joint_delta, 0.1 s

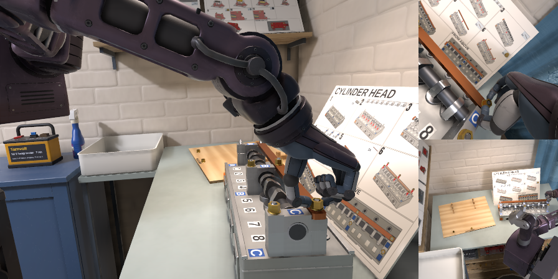R joints 77 126 -104 89 99 -29 -1, 158 -657 130, 0 0 -100, 77 -64 0, 6, tips 16 26 90, 15 52 92, 6 37 59, -8 34 53, -18 33 48. Torso joints 694. Base. Camera -168 -767 294, 73 65 -21, 65 -76 -5

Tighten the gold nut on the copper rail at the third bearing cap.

R500500500500500500500502t495499500i505501500m500500500r500500499l500500500 B500500500
